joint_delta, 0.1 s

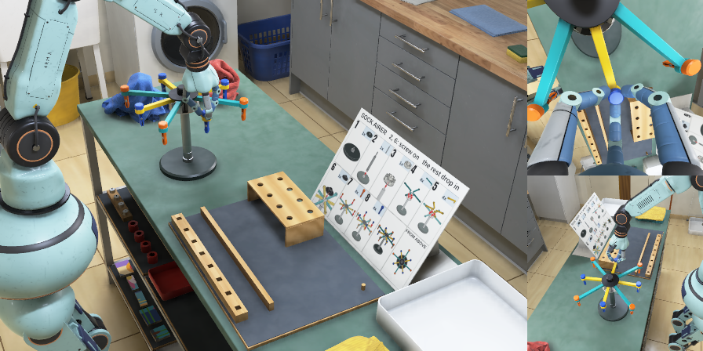R joints -6 12 114 9 41 38, 459 72 248, 15 13 -98, 78 -63 4, 19, tips 0 -16 146, 16 9 147, -15 9 146. Torso joints 315. Base. Camera -159 -1459 1158, 38 73 -56, 89 -46 0

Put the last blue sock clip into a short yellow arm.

R500500500500500500485t500507497i491495495m507495496 B500500500
